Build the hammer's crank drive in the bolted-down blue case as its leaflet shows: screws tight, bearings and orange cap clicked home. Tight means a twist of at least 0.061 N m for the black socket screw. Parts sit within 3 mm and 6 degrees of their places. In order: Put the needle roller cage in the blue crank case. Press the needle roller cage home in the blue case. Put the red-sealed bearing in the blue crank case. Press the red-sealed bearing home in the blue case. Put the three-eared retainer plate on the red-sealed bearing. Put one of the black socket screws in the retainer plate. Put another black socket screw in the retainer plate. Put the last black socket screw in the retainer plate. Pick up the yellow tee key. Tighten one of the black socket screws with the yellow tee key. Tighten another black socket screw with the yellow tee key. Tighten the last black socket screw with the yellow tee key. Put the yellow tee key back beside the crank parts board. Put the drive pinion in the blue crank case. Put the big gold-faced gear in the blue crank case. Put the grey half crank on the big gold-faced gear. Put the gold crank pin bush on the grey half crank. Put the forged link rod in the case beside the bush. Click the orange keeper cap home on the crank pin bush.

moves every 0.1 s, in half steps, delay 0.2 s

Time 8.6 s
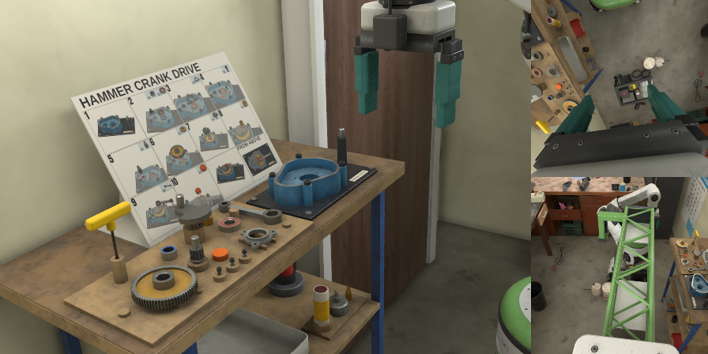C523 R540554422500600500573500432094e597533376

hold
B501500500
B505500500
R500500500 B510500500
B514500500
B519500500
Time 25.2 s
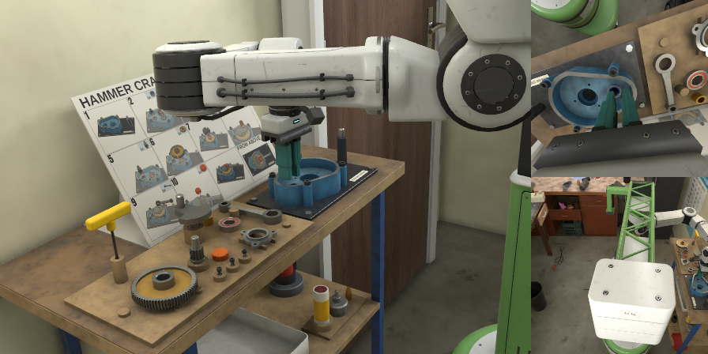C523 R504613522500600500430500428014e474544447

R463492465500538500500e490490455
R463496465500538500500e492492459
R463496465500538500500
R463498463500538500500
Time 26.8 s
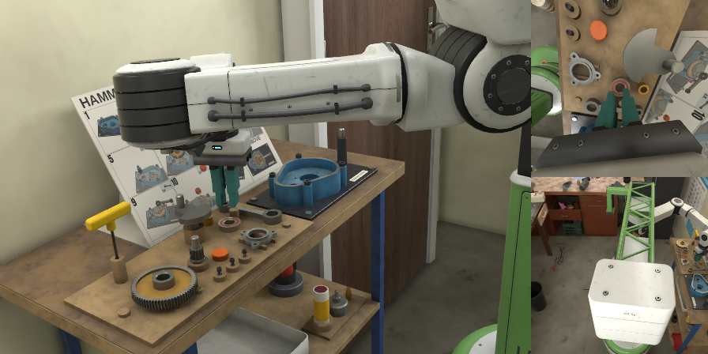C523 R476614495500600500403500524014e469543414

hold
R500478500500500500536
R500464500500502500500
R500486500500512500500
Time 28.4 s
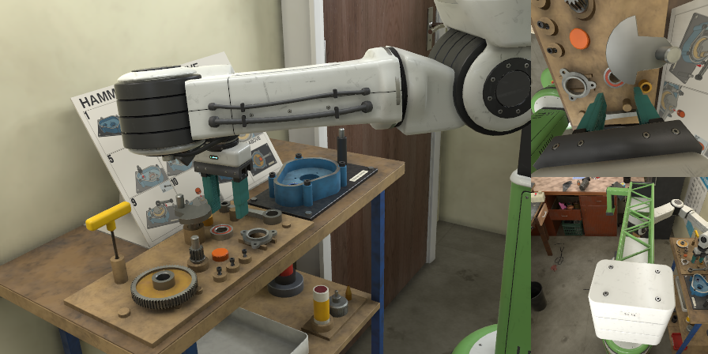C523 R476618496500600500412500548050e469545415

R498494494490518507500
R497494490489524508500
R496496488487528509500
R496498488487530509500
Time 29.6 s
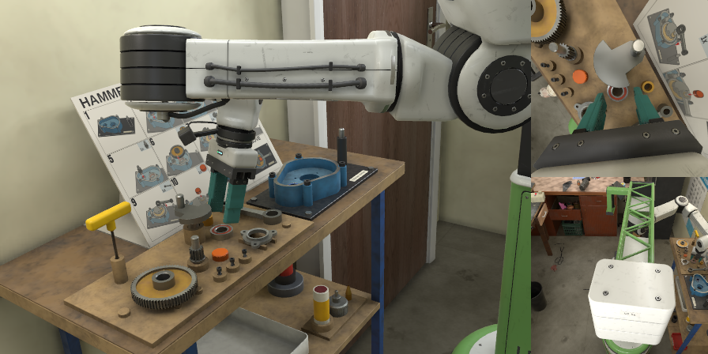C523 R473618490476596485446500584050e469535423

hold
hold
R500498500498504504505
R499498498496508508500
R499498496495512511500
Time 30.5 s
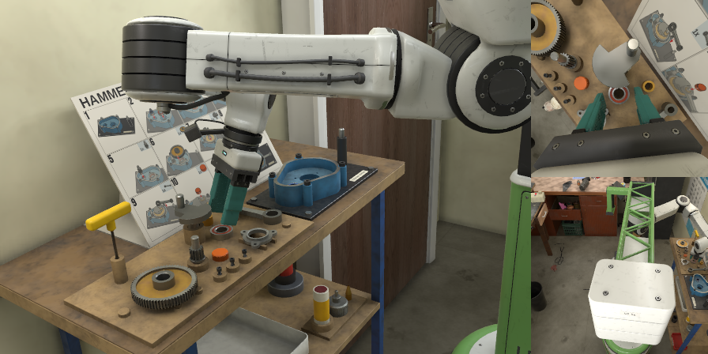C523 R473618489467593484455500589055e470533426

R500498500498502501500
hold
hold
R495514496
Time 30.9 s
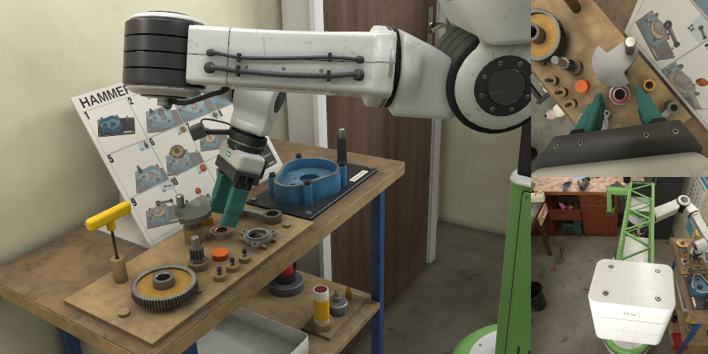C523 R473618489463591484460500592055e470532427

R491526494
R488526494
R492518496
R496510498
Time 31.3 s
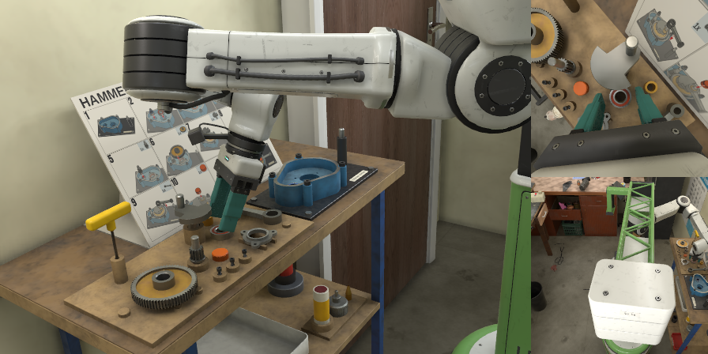C523 R472621488463591484460500592055e470534426

hold
hold
hold
R501498502500500500460
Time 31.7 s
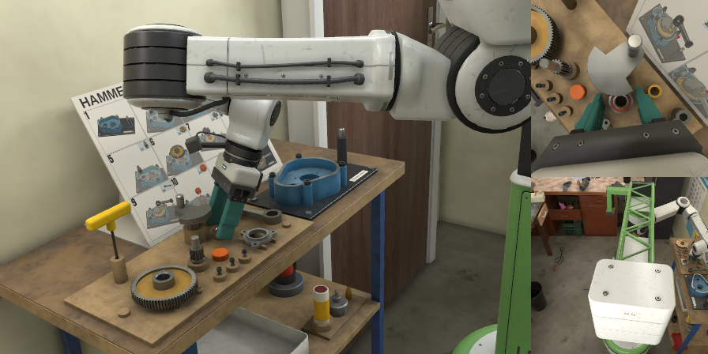C523 R471623488463591484460500592055e469536426

R501498502500500500460
R500500500500500500460
R500500500500500500460
R500500500500500500460
R500500500500500500490
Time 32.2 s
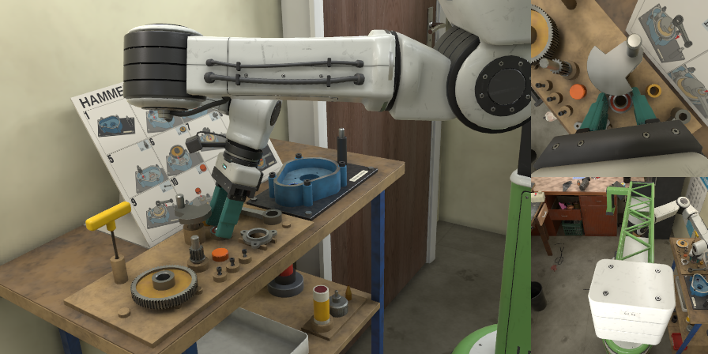C523 R471623488463591484460500592041e469536426

R500500500500500500490e500494500
R500500500500500500490e501494504
hold
hold
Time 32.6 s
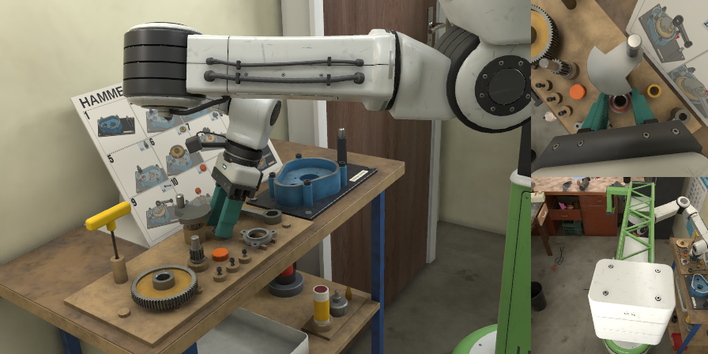C523 R471623488463591484460500592041e469535426

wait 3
R507482503
R515462507
R523440511
R533430518e507458517
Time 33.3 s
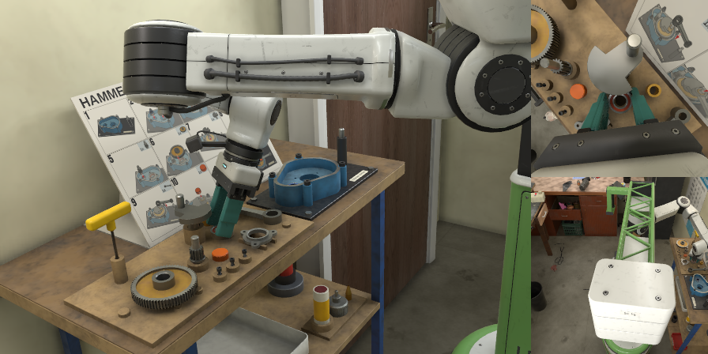C523 R471622488463591484460500592041e469534426

R548440539e510466545
R561462560e513486572
R567484575e518504593
R567500582e523516600
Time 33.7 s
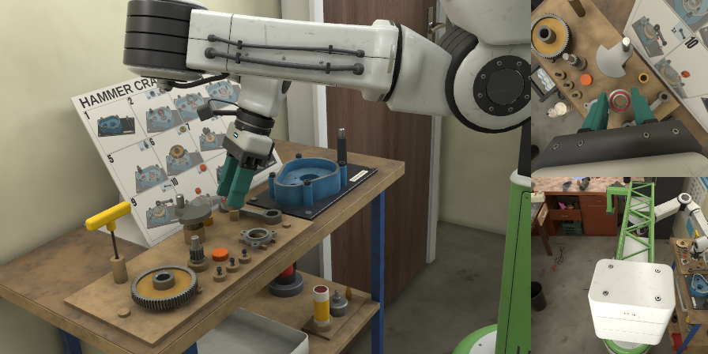C523 R478609493463591484460500592041e471527431

R567510585e528522600
R567512585e536524600
R567512585e541520594
R567510585
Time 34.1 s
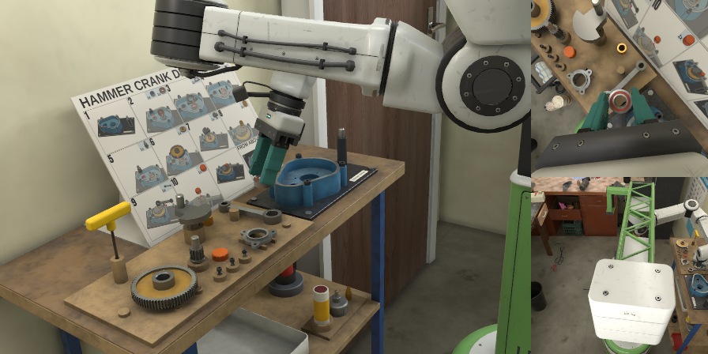C523 R493608510463591483460500592041e476529451

R566514581
R561520574
R542528554e539520553
R525530531
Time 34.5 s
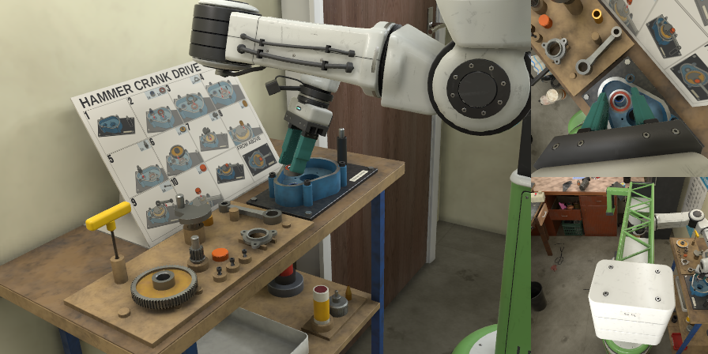C523 R506610526463591483460500591041e486535471

R509520513
hold
hold
R500500500
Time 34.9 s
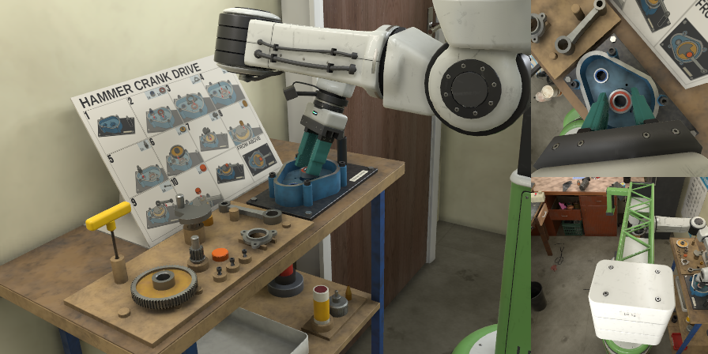C523 R514616536463591483460500592041e492539480

hold
R500504500
R499508498
R499512498
R500510500
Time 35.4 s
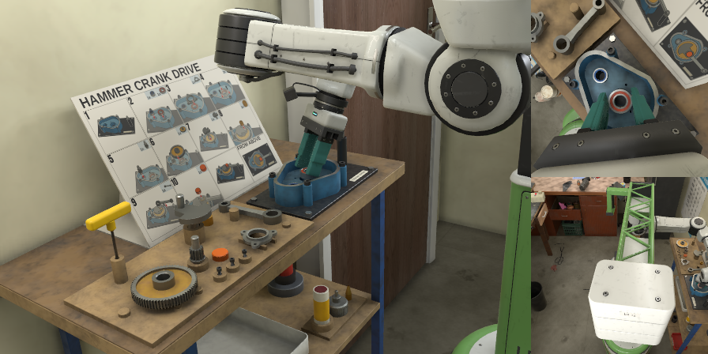C523 R514617536463591484460500592041e492539480

R500508500
R500504500
R500502500
hold
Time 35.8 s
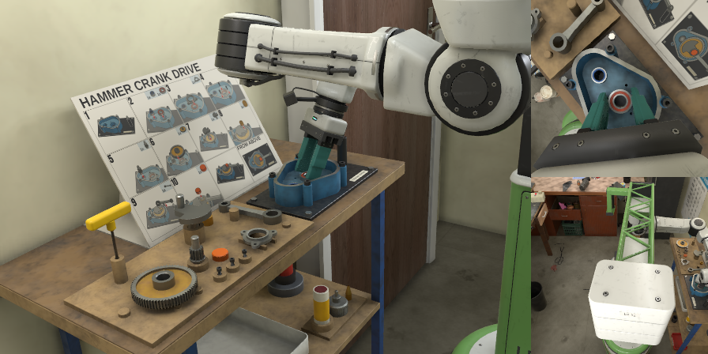C523 R514619536463591484460500592041e492541480

hold
R500502500500500500510
R500502500500500500506
hold
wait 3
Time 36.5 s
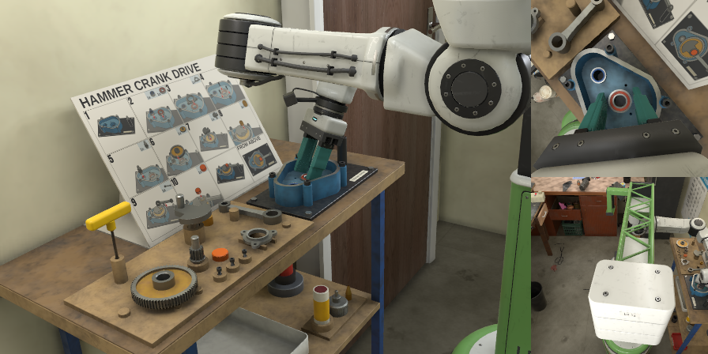C523 R514619536463591484460500592050e492541480

R500496500
R500486500
R502484499504500492500
R503494500509500479500
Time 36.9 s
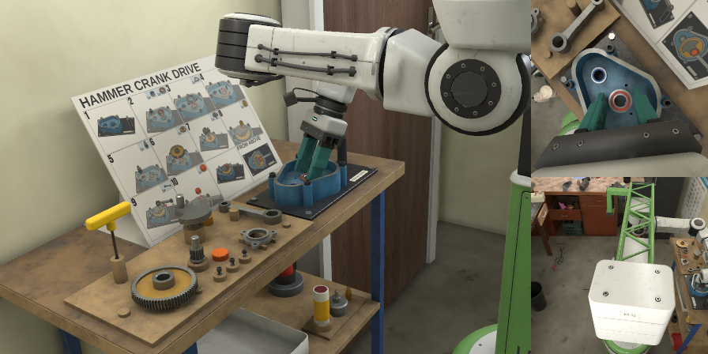C523 R514619536463591484460500592047e492541480

R504506502513500471500
R505508504515500467500
R507506503514500465500e464528444
R504506502515500467500
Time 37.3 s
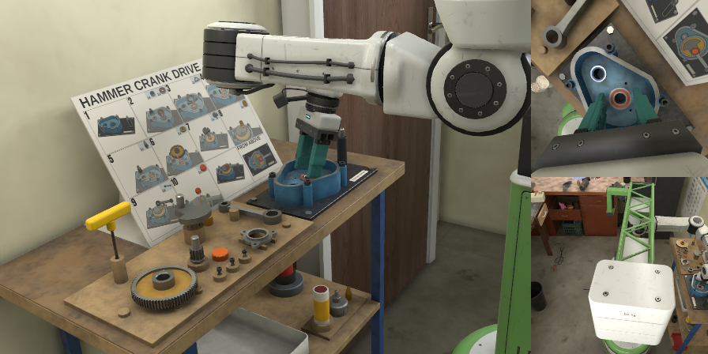C523 R514618536478597490460500592047e487542474

R504506502513500473500
R503504500
R501498502502500496500
hold
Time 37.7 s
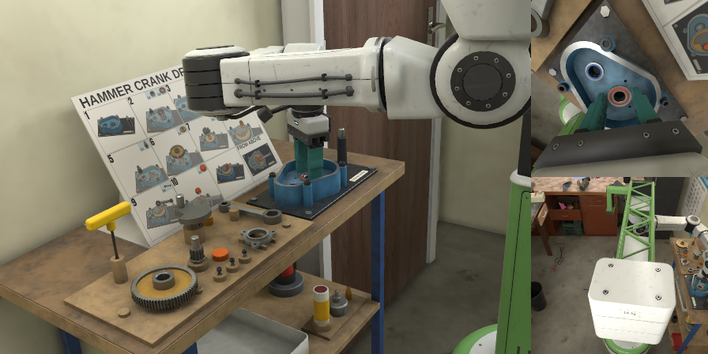C523 R515619536498600499460500592047e481549463

hold
R502500499500500500480
hold
hold
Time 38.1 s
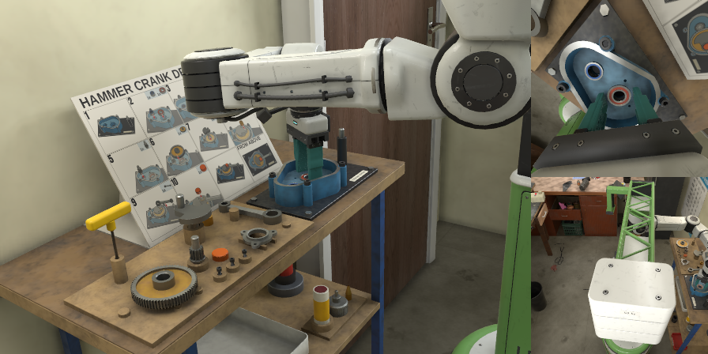C523 R515619537500600500460500592047e481549462

hold
hold
hold
hold
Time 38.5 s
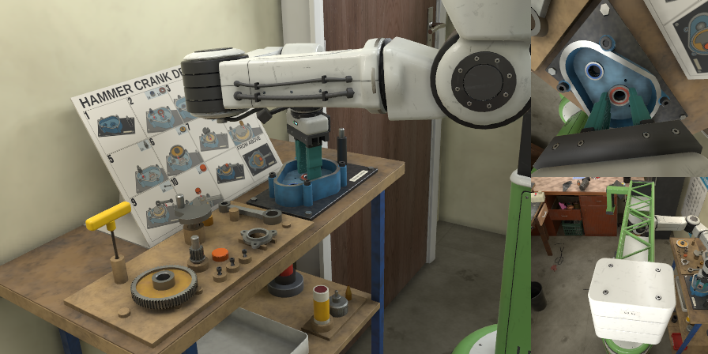C523 R515619536500600500460500592030e480550462

hold
R500502500
R500510500
R500514500
R500516500
R500520500
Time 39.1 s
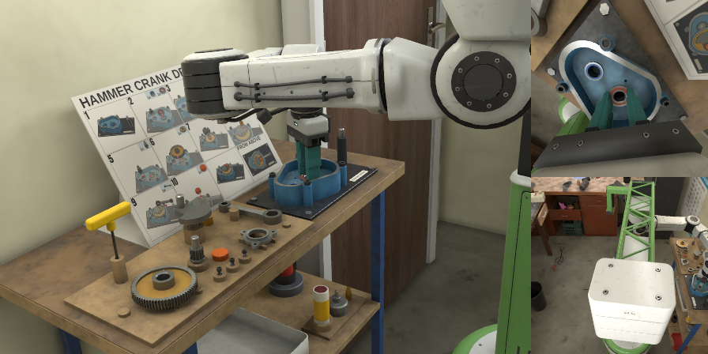C523 R515620536500600500460500592027e481550462

R500526500
R500526500
hold
hold
R500502500500500500526
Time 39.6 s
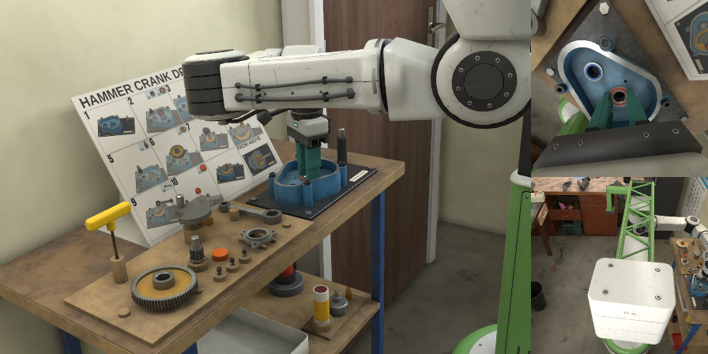C523 R515620537500600500460500592027e481550462

R498480494
R490454475e484470475
R478444452e472462448
R467460430e466472426
R462482417e465484411
